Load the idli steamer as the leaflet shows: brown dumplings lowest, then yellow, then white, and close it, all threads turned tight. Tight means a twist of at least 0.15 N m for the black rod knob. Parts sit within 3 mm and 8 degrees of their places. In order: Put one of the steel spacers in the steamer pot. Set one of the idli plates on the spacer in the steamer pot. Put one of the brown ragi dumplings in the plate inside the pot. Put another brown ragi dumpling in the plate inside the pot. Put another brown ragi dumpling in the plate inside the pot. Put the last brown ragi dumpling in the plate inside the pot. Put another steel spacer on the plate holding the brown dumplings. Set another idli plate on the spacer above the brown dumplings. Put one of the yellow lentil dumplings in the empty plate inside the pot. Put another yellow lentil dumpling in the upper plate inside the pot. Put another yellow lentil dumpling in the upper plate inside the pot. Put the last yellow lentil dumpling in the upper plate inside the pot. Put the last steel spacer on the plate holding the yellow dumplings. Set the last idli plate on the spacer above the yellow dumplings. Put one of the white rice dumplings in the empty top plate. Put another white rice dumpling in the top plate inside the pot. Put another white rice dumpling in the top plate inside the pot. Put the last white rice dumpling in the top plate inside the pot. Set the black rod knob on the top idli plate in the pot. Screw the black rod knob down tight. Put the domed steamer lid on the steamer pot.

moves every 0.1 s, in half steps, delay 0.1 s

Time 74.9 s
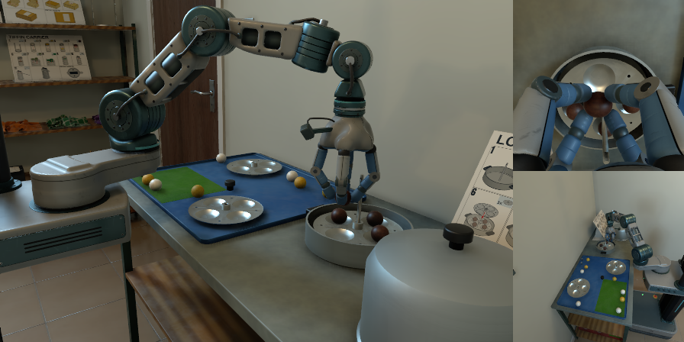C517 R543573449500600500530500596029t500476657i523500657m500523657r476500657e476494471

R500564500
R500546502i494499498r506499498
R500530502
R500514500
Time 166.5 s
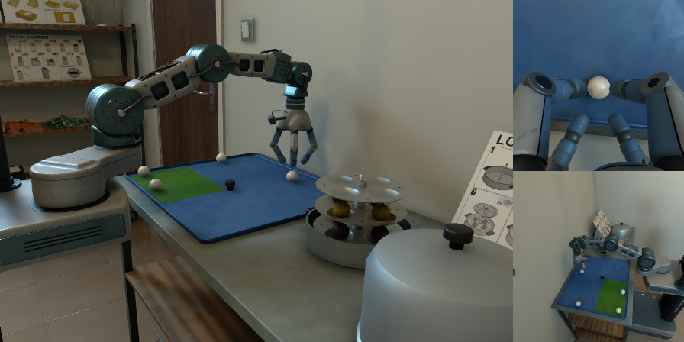C517 R528585564500600500507500600044t500468657i531500657m500531657r469500657e467511527

R498536498
R498546500
R500544500
R500536500
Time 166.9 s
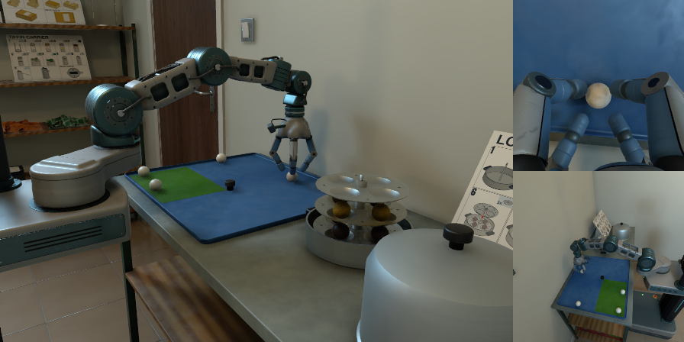C517 R527592564499600500507500600044t500468657i531500657m500531657r469500657e467513527

R500526498
R500514500
hold
R500500500
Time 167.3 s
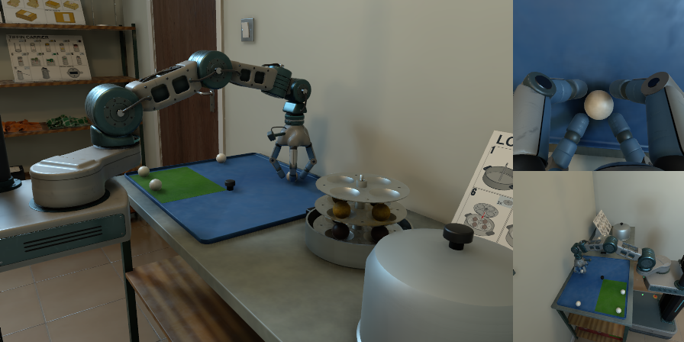C517 R527597564500600500507500600044t500468657i531500657m500531657r469500657e468515527

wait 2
Rt500504500i496500500m500495500r504500500
hold
Rt500504500
Rt500504500i496500500m500495500r504500500
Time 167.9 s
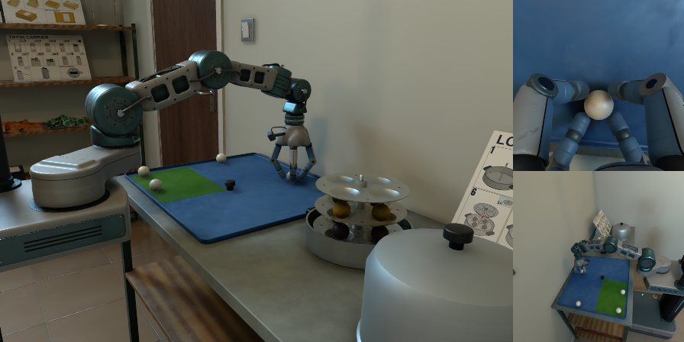C517 R527597564500600500507500600037t500472657i529500657m500528657r471500657e468515527

Rt500504500i496500500m500495500
Rt500505500m500498500r504500500
Rt500501500i499500500m500498499r500500501
Rt500503498i495500498m500493497r505500498
Rt500503498i494500498m500492497
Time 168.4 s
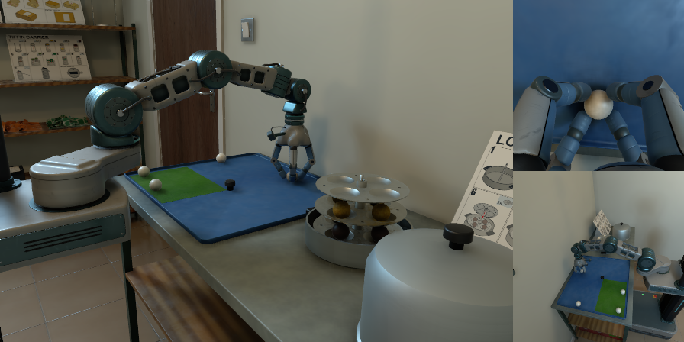C517 R527597564500600500507500600033t500475658i526500658m500526658r474500658e468515527

Rr506500497
R502490494i495500498r505500498
R503472482m500494498e493486490
R507458459e491472479
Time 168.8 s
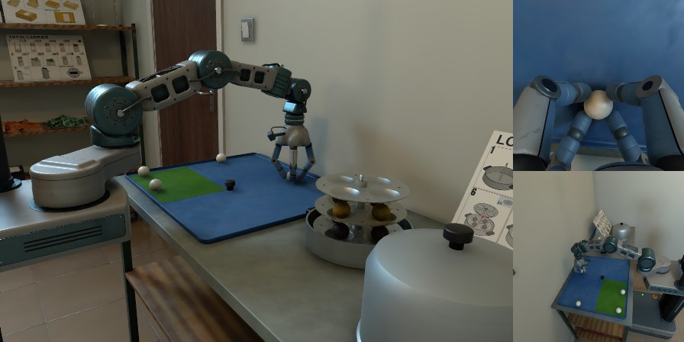C517 R527596564500600500507500600031t500475657i526500657m500525657r475500657e468515527

R512452433e490464467
R516452413500502500500
R518452405
R518452403
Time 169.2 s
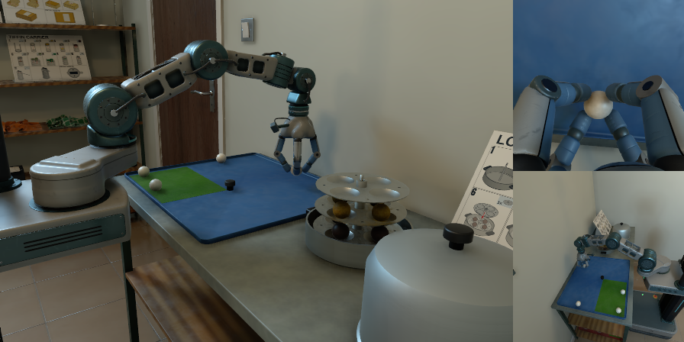C517 R530587551500600500507500600030t500475657i525500657m500524657r475500657e466508521

R518456401
R518458401
R520458401
R520458401e503482456
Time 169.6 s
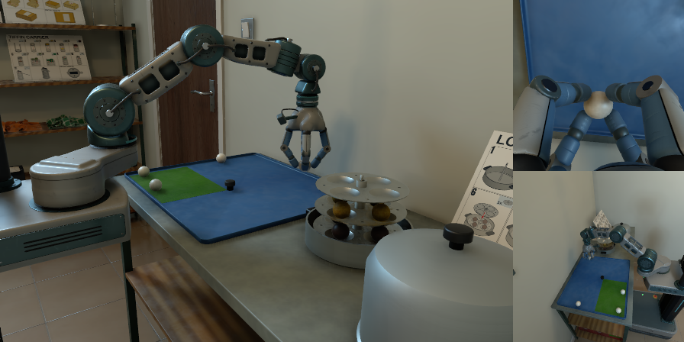C517 R533578531500600501508499600030t500475657i525500657m500524657r475500657e465499510

R518458401e501484456
R518458401e507484455
R520460401500502500500e511484453
R520460401e513488453
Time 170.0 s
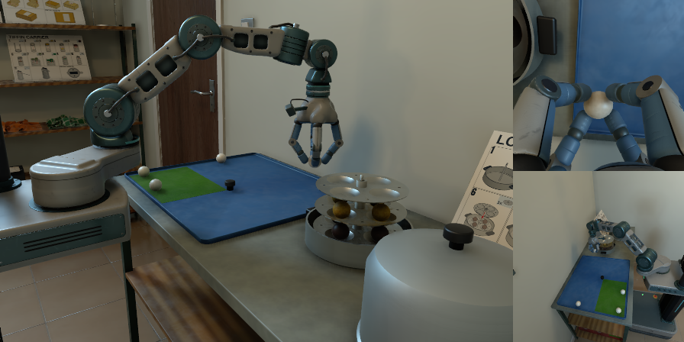C517 R537569510500600500508500600030t500475657i525500657m500524657r475500657e466495501

R518460401e515490453
R518460401e517492453
R520462403e521494453
R516468409e519500457
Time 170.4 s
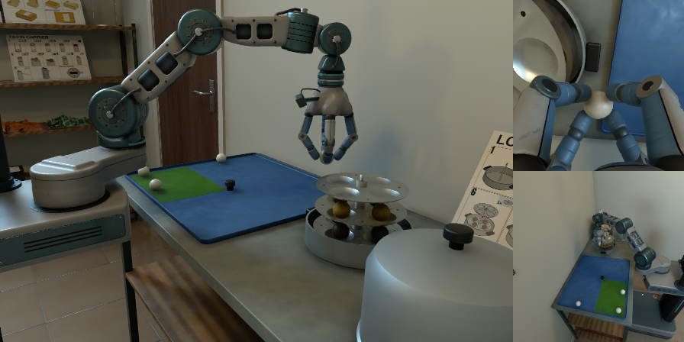C517 R541560489500600501508499600030t500475657i525500657m500524657r475500657e469493490

R515476421e517502461
R512486437
R509496453
R506500472
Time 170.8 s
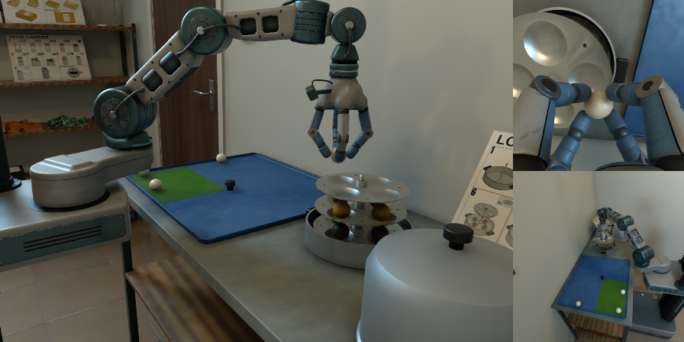C517 R545555472500600501508499600030t500475657i525500657m500524657r475500657e473493482

hold
hold
hold
R500516500498502500500
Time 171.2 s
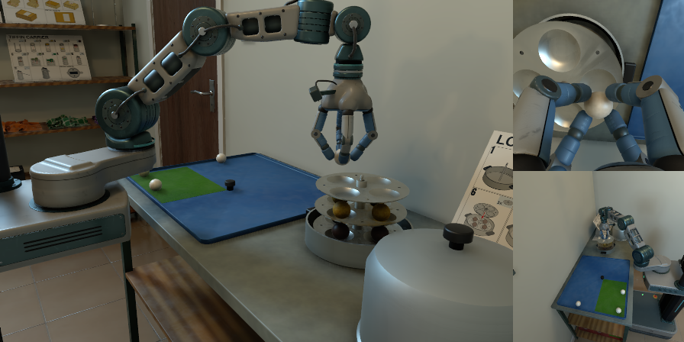C517 R545555468500600501508499600030t500475657i525500657m500524657r475500657e474493480

R500532500
R500542500498500500500
R500540500
R498532500
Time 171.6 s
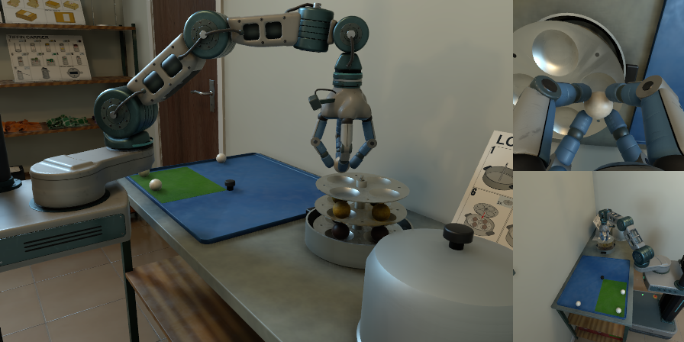C517 R546561468500600500509500600030t500475657i525500657m500524657r475500657e474495481

R498524502
R500512500
hold
hold
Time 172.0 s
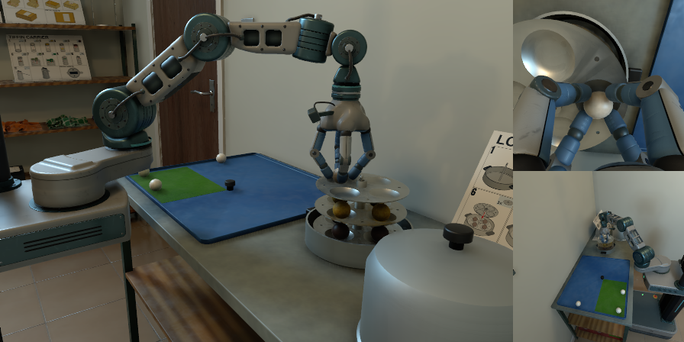C517 R545566468500600499509501600030t500475657i525500657m500524657r475500657e474496482

hold
Ri497499499m500496499r503499499
Rt500501500i499500500m500499500r501500500
Rt500499500i501500500m500501500r499500500
Rt500496500i503500500m500503500r497500500
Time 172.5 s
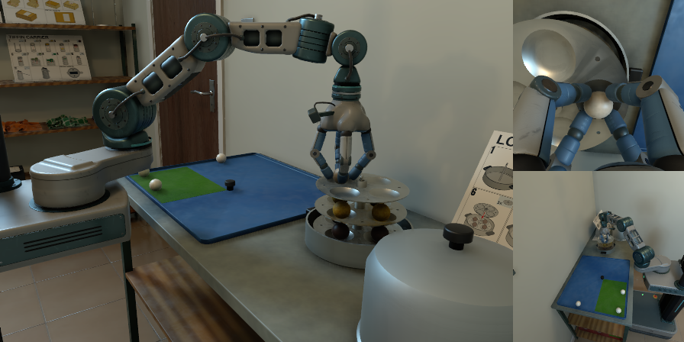C517 R545566468500600499509501600030t500475657i525500657m500525658r475500657e475496482

Rt500495500i505500500m500505500r495500500
hold
Rt500497500m500505500
Ri502500500r498500500
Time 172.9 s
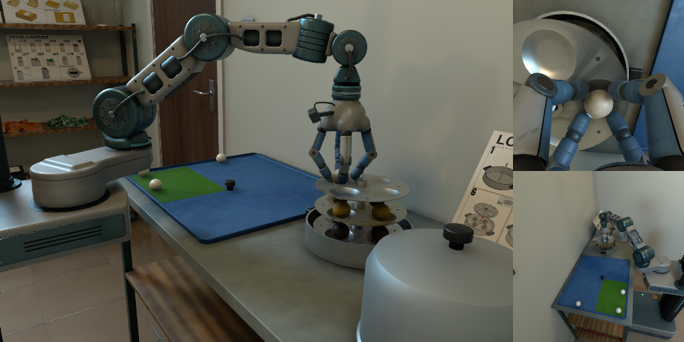C517 R545566468500600499509501600040t500470657i530500657m500529658r470500657e475496482

R500496500
R496476502
R489456509
R462456529
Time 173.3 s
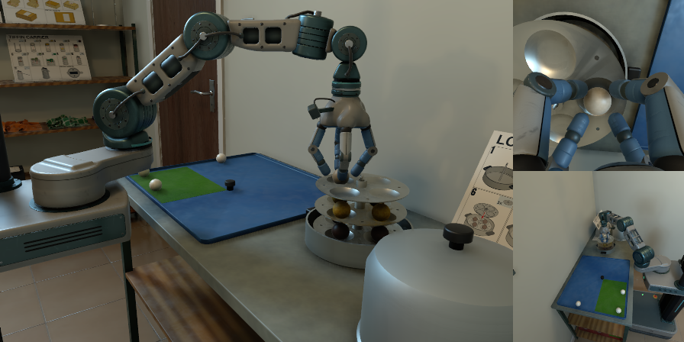C517 R545563468500600499509501600043t500469657i531500657m500532658r469500657e474495482

R435468550
R418484565
R412498568
R412508568500498502500e414476540
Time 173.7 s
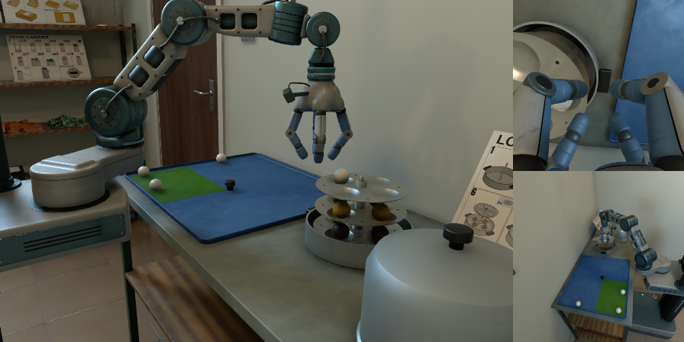C517 R531557479501600499509501600044t500469657i531500657m500532658r469500657e462488488

R412510568
R412512570
R412516568
R412518568
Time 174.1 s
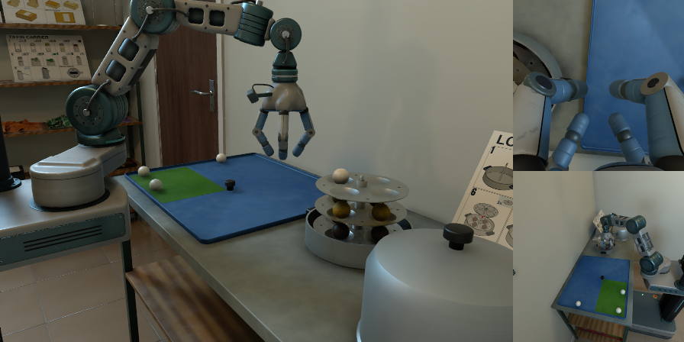C517 R513560494501600500508500600044t500469657i531500657m500532658r469500657e443482495

R410516568
R412516568
R412516568500498500500
R412518568
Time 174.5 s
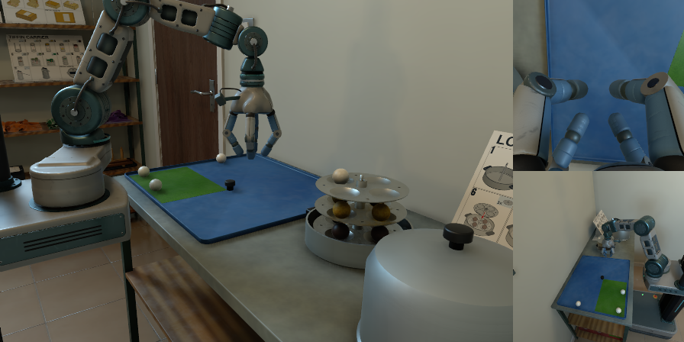C517 R494564508501600499508500600044t500469657i531500657m500532658r469500657e427478500

R412516568
R414516568
R414518568e442498506
R412518568500498502500e448500507
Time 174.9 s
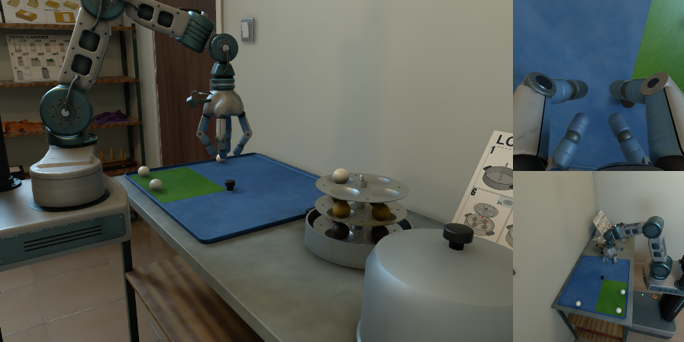C517 R475567522501600499507501600044t500469657i531500657m500532658r469500657e413475502

R410516568e450500505
R414516568
R412518568
R412518568
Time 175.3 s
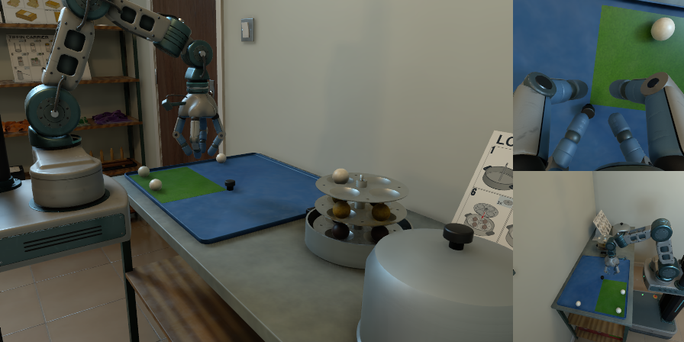C517 R457571536501600499507501600044t500469657i531500657m500532658r469500657e402475503

R412518568502498502500
R412516568
R414518568
R414518568
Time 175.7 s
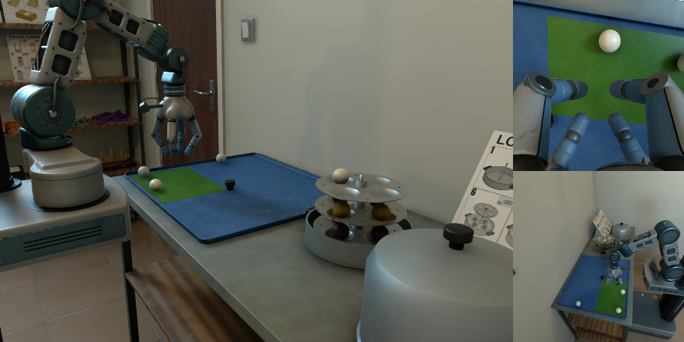C517 R438575551500600500506500600044t500469657i531500657m500532658r469500657e394475505

R414520568
R414520566
R418522563e474520528
R426522557502498500500e476518528
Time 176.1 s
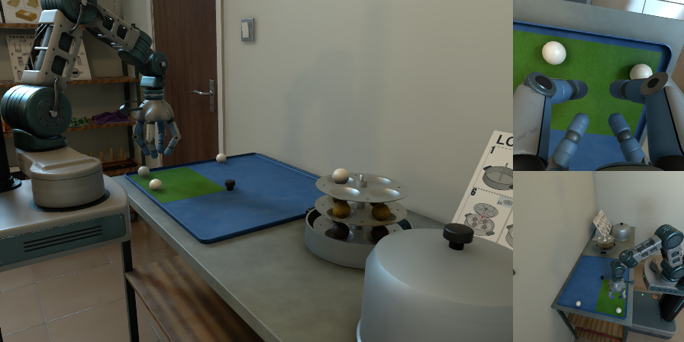C517 R420579565500600500506500600044t500469657i531500657m500532658r469500657e389477511

R437522546e486510529
R458520535
R475520522
R487512511
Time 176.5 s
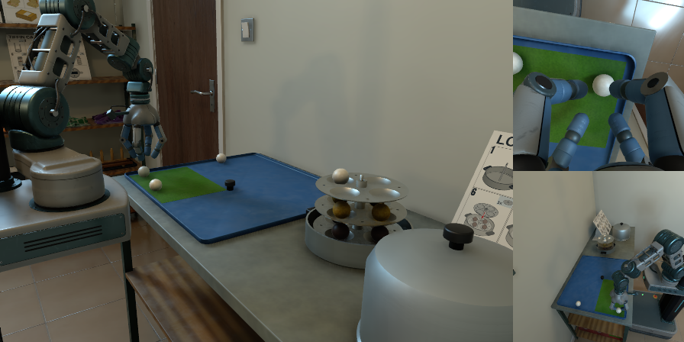C517 R408584574500600500505500600044t500469657i531500657m500532658r469500657e385480517

R494504502
hold
hold
hold
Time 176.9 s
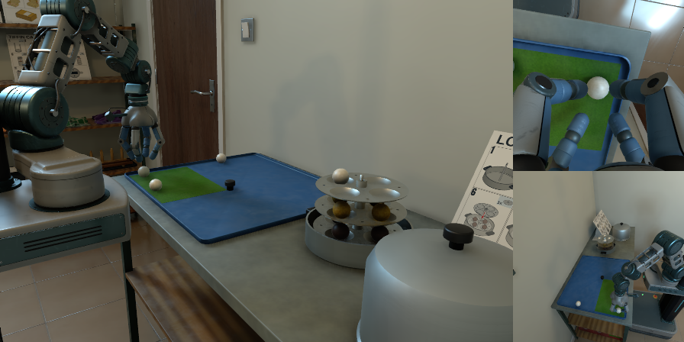C517 R407585574500600500505500600044t500469657i531500657m500532658r469500657e385480518

R502518498498500500500
R504534498
R502544500
R500546500
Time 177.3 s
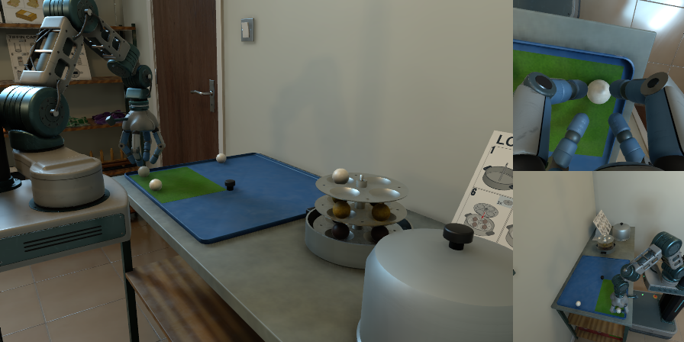C517 R407589574500600499505501600044t500469657i531500657m500532658r469500657e386481520

R500538498
R502526500
R500514500
hold
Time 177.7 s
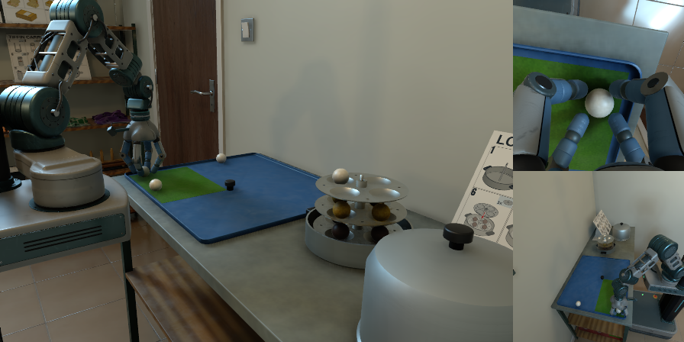C517 R407597574500600499505501600044t500469657i531500657m500532658r469500657e387484524

hold
hold
Rt500504500i496500500m500494499r504500500
hold
Ri496500500
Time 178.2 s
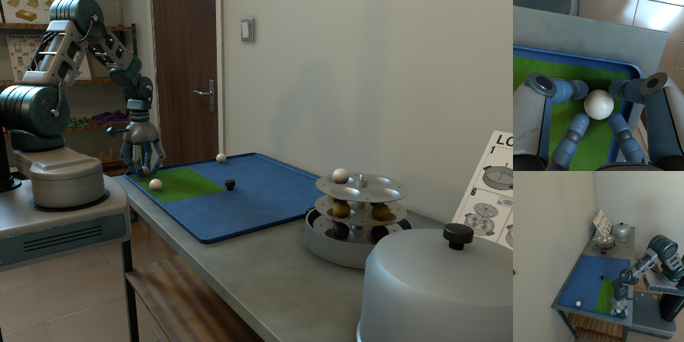C517 R407597574500600499505501600040t500471657i530500657m500530657r470500657e387484524

Rt500504500i496500500m500495500r504500500
Rt500504500i496500500r504500500
Rt500499500i495500500m500501500r504500500
Rt500501500i499500500m500498500r501500500
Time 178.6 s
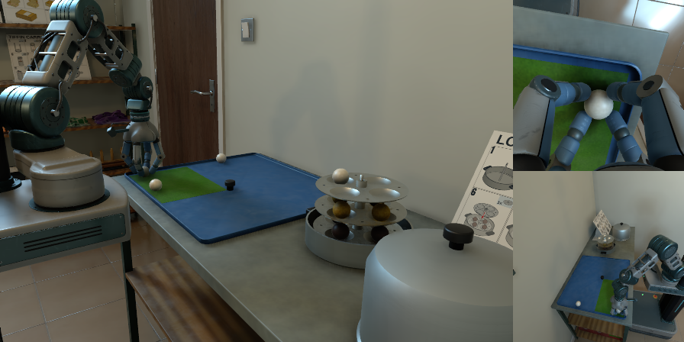C517 R407597574500600500505500600034t500473657i526500658m500526658r474500658e387484524

Rt500504498i494500497m500493497r505500497
Rt500504499m500493498r505500498
Rt500503499i495500498m500495498r504500498
R504496498
R513482489
R527468478
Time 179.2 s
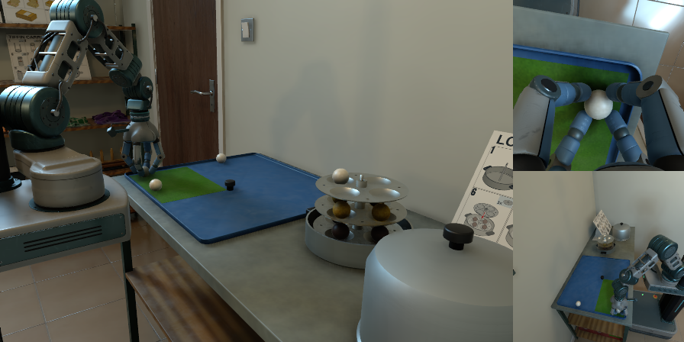C517 R407597574500600499505501600032t500474657i526500657m500525657r475500657e387484524

R549462459
R570464441502500500500
R582468433
R584470430502500500500t500503499i495500498m500495498r504500499
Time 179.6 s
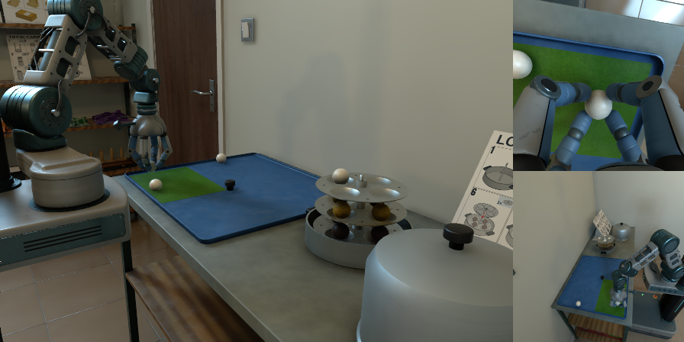C517 R417590566500600500505499600031t500475657i526500657m500525657r475500657e390479516

R586472430r505500498e519488461
R586472428
R584472428500500498500m500495498
R588476430502500498500
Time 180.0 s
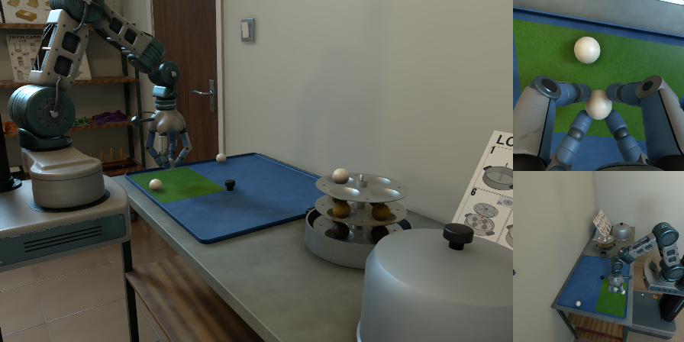C517 R435583552500600502505498600031t500475657i525500657m500525657r475500657e395476508

R586476428
R586474428500500498500
R586474428500500496500
R588476428
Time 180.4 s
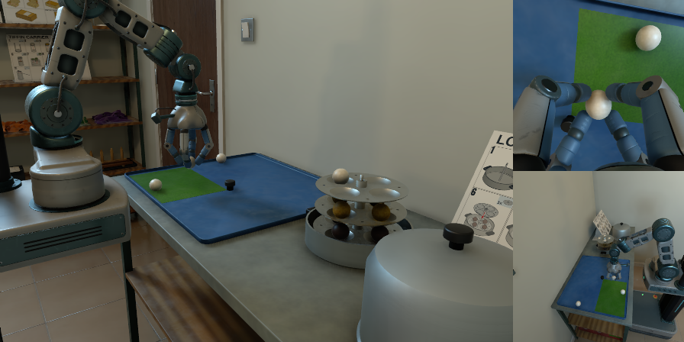C517 R453578537501600503504497600030t500475657i525500657m500524657r476500657e400474503

R588476430502502496500
R586476430
R586474430500500496500
R586474428
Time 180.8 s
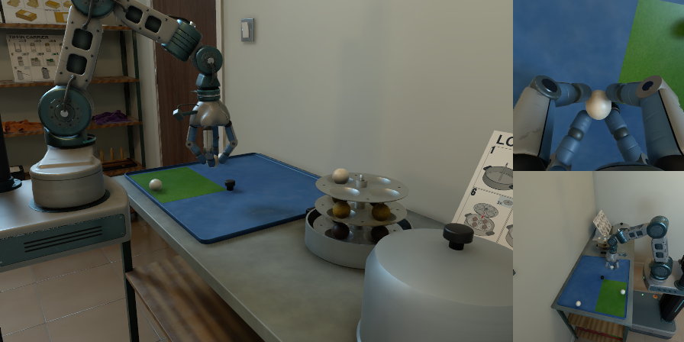C517 R471573522504600505505495600030t500475657i525500657m500524657r476500657e408474501

R586476428500500496500
R586476428500502496500e551514485
R586476430498502496500
R584476430498500496500
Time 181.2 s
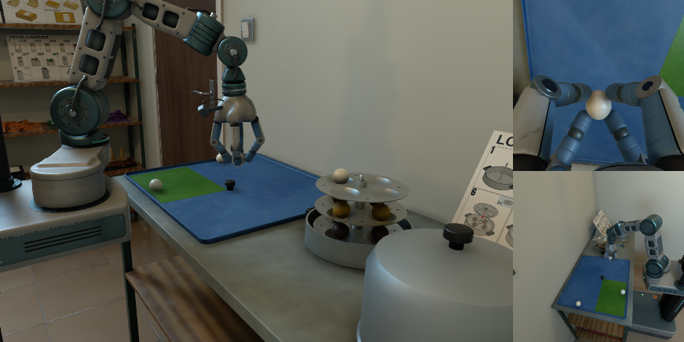C517 R490568507506600504505495600030t500475657i525500657m500524657r476500657e419475498

R588476430500500496500
R588476428500500496500
R584474428498500494500
R584474430
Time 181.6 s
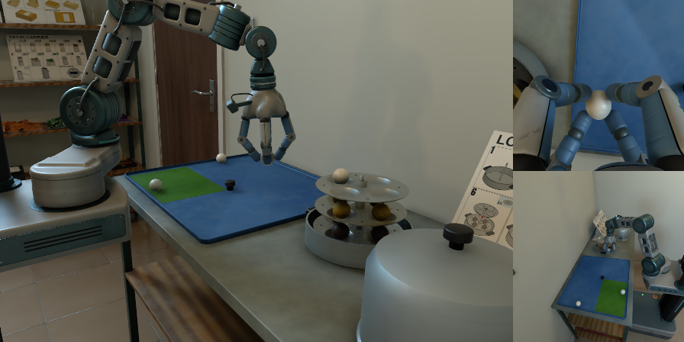C517 R508562492508600504505496600030t500475657i525500657m500524657r476500656e433478494

R586476430498500496500r503500499
R588476428
R586476428500500496500
R586476428500502494500
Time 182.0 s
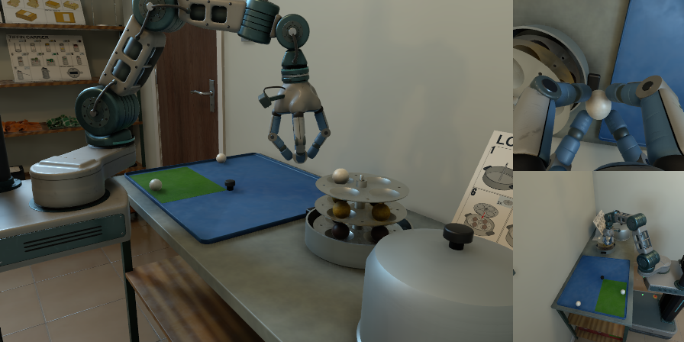C517 R526557477510600502504498600030t500475657i525500657m500524657r476500657e449482488

R586478428e575534453
R586482430498500496500
R586486430
R586490430498500496500
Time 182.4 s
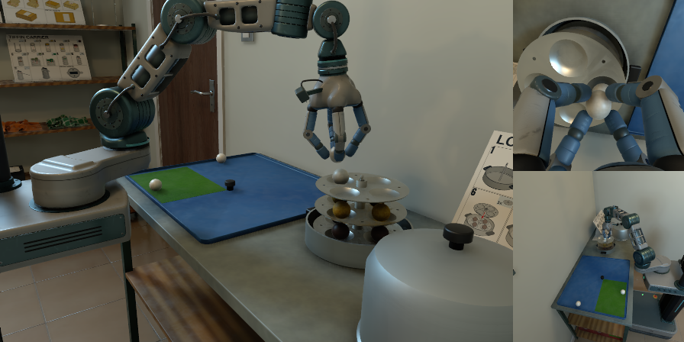C517 R544552462512599501505499600030t500475657i525500657m500524657r475500657e466488478

R576500435
R561508448500500496500
R542518467500500496500
R525522482
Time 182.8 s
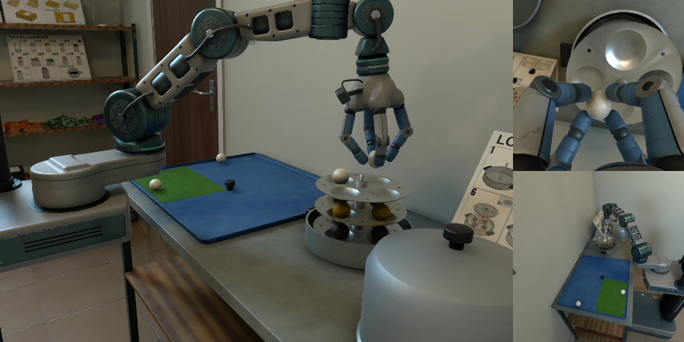C517 R560552449513599500505500600030t500475657i525500657m500524657r475500657e482495466

R512516493t500504498r503499499
hold
hold
hold
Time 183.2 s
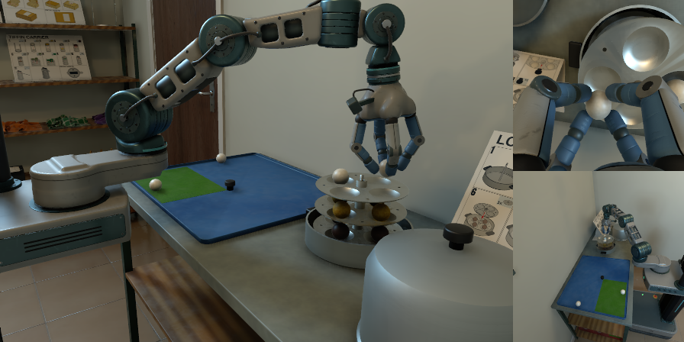C517 R563555447514599500505500600029t500476656i525500657m500524657r475500657e485498464

hold
R498516502500500502500
R496530502498500506500
R498538502499500508500
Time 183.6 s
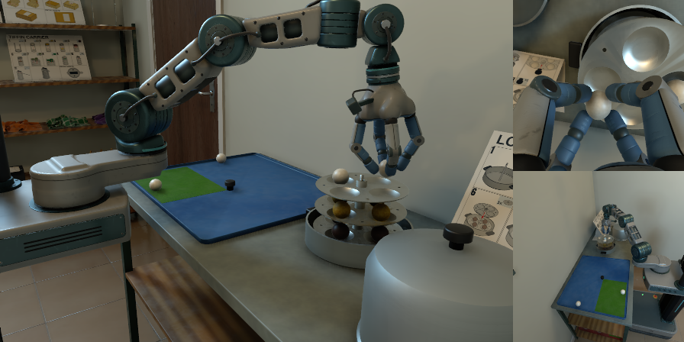C517 R563556447514599500505500600029t500476656i525500657m500524657r475500657e485498465

R500538502501500508500
R500532500500500506500
R500522500500500504500
R500510502
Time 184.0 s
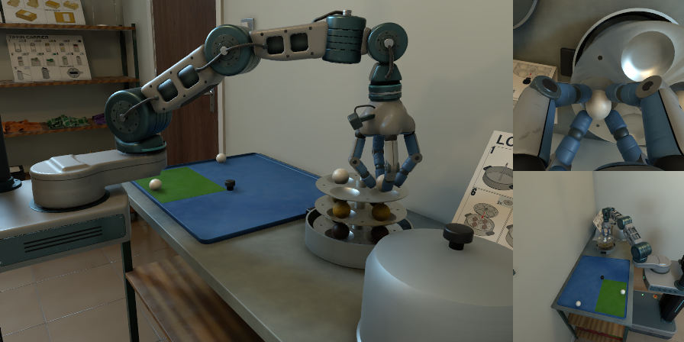C517 R563564447508600500505500600029t500476656i525500657m500524657r475500657e488502465

R500502500500500502500
hold
hold
Rt500502499i497500499
